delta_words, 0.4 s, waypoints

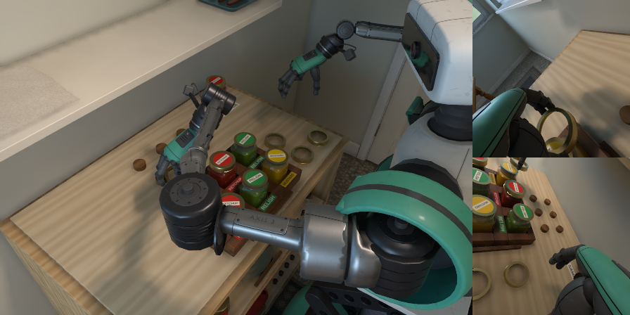R 224 624 960, 0 100 -1, -99 -1 -15, 90, tips 14 -6 124, 24 99 125, 7 100 125, -10 40 66, -21 39 60. L -116 663 633, -1 100 0, 80 1 60, 67, tips 15 -9 124, 24 -91 126, 6 -90 125, -10 -43 56, -22 -42 51. Base. Camera 812, 3 69 72, 100 -4 0

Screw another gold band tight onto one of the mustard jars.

R right 0 open 1t500500500i501501500m500500500r500500499l500500500 L right 40 near 6 ccw 12 tipright 1 close 15t501478498i498512500m500512499r500500500l501501500 B500500500
